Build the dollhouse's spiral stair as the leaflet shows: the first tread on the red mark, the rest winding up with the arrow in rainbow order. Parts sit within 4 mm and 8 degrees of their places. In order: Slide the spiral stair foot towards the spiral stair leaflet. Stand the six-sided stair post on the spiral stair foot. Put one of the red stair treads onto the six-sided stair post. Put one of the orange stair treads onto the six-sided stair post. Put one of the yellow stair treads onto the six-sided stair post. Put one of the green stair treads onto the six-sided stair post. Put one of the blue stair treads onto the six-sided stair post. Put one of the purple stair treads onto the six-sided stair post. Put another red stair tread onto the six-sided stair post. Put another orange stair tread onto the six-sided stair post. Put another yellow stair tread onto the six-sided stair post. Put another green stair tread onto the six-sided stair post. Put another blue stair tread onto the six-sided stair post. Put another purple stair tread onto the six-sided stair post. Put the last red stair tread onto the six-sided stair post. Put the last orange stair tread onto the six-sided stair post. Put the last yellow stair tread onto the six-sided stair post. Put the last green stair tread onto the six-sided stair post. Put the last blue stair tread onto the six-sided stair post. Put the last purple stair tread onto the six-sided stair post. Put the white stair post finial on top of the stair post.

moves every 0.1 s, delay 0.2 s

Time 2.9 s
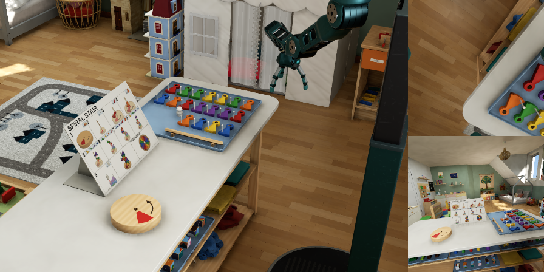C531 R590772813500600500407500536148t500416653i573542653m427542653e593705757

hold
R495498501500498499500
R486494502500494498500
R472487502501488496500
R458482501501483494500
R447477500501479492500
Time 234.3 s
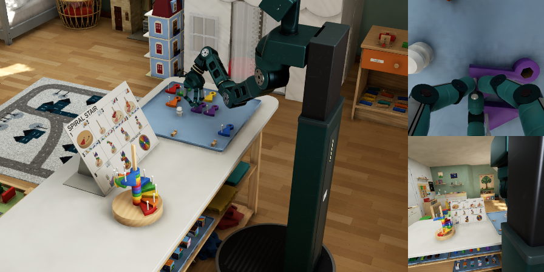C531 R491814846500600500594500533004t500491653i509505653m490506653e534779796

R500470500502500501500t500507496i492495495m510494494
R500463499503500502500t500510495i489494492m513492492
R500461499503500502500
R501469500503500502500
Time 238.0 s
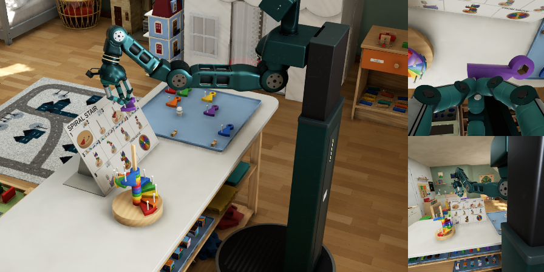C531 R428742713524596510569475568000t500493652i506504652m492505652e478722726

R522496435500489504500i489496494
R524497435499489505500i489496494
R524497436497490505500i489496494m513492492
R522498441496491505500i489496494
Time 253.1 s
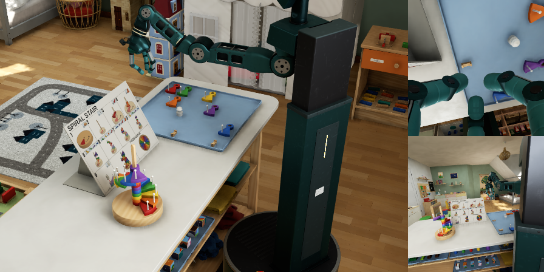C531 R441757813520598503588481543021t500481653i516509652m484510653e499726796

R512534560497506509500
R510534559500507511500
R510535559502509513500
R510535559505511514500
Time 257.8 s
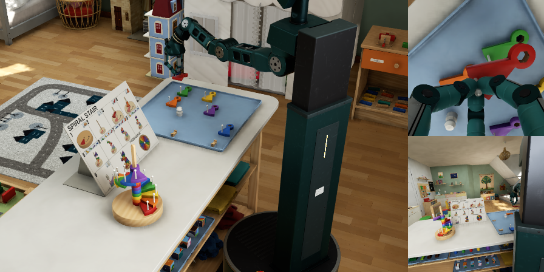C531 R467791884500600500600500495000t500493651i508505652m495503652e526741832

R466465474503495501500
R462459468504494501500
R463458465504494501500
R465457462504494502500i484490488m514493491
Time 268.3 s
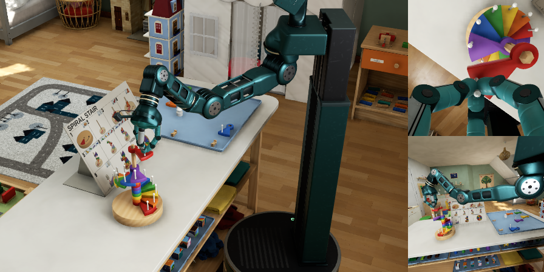C531 R452752650491600498527504596000t500493652i508505651m494503652e504736699

R500521500501501500500t502511494i484487488m513497493
R500518500t502511494i484487488m513497493
R500515500t502511494i484487488m513497493
R501511499t502511494i484487488m513497493
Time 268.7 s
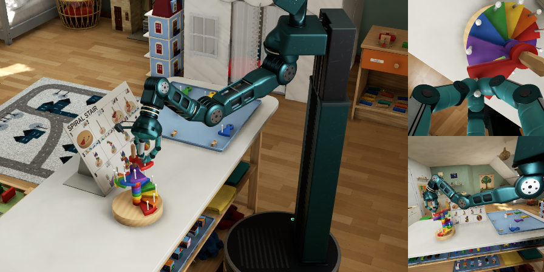C531 R452762650490600500529503596000t500493652i508505651m494503652e505744699

R501508499t502511494i484487488m513497493
R501505499t502511494i484487488m513497493
Rt502510494i484487488m513497493
Rt502511494i484487488m513497493
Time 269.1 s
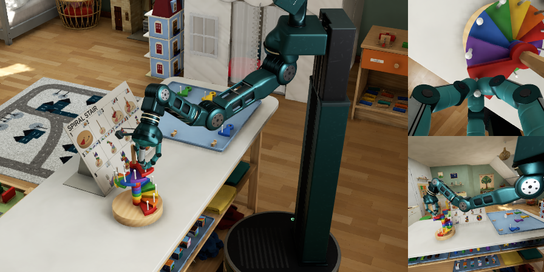C531 R452767650490600500529503596000t500493652i508505651m494503652e506748700

R500500500t502511494i484487488m513497493
Rt502510494i484487488m513497493
Rt502510494i484487488m513497493
Rt501505498i492493495m507499497
Rt500500501i499500500m501500500
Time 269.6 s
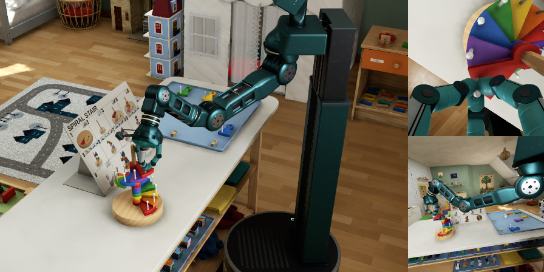C531 R453768649490600500529503596000t500493651i508505651m494503652e506748700

R500499500t500499500i501500500m499500500
Rt500499499i501501499m499501499
Rt500498499i501501499m498501499
Rt500497500i502501500m498501500
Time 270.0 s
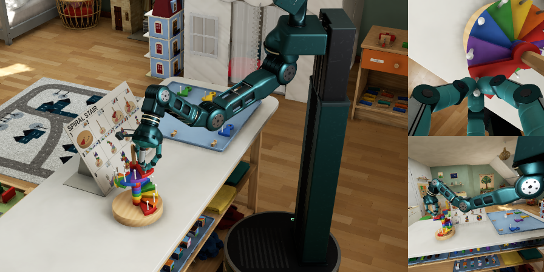C531 R453767649490600500529503596001t500491653i509505652m493504653e506748700

Rt500491500i508505500m491505500
Ri507504501
Rt500494500i504503500
Ri501501501m496502501
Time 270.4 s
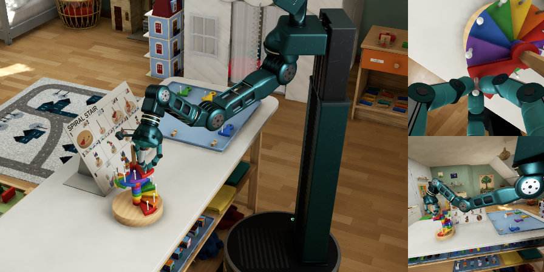C531 R453767649490600500529503596009t500487652i512507652m490506652e506748700

Rt500499501
hold
R501498500
R501495500
R502487498
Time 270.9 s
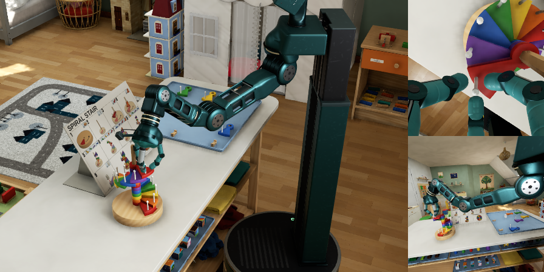C531 R453767649490600500529503596022t500481652i517510653m483510653e506748700

R504477495
R504468496501501500500
R501462503502503500500
R495461518503505499500
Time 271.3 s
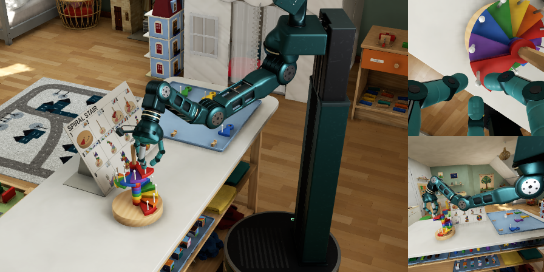C531 R453763649490600500529503596022t500481653i517510653m483510653e506744698

R486465536504507498500
R481473551506508496500
R482482558507508494500
R485491562507508492500
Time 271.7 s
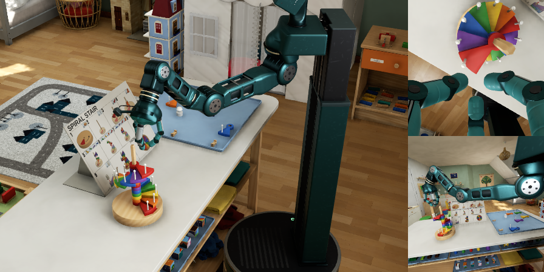C531 R451746656492600505536498593022t500481653i517510653m483510653e503731699

R488500563506508491500
R488505564504508491500
R486508564502507492500
R484510564500507495500
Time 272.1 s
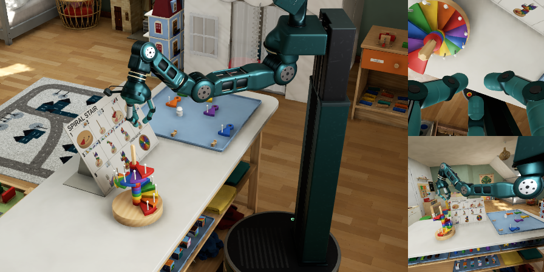C531 R445741679502599514545486588022t500481653i517510653m483510653e495725712

R483511564498508497500
R483511564496509499500
R485509564495508500500
R489508565495508501500
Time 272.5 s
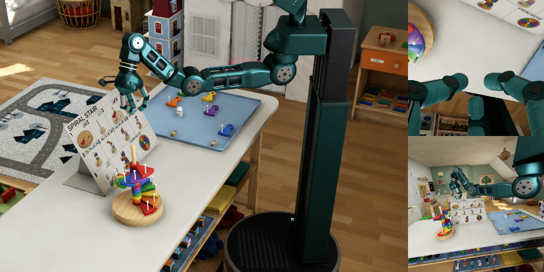C531 R438745711514598514554481582022t500481653i517510653m483510653e488728730

R493507566495508502500
R497506567496508503500
R500506567496509503500
R504506566497509502500
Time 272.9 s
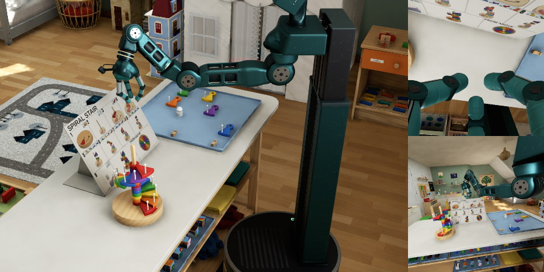C531 R433749739514599504565488575022t500481653i517510653m483510653e486733750

R507507566498509502500
R511508565498510502500
R515511563499510500500
R518514561499511499500
